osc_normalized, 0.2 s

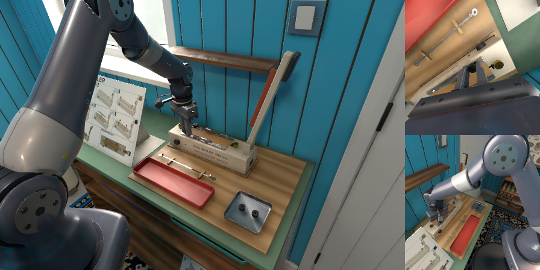R 546 -215 103, 0 0 -100, 79 62 0, 19. Base. Camera -168 -311 600, 81 4 -59, 1 -100 -6

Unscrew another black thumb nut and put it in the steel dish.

[0.000, 0.000, 0.000, -0.002, -0.003, 0.069, 0.80, 0.000, 0.000, 0.000]
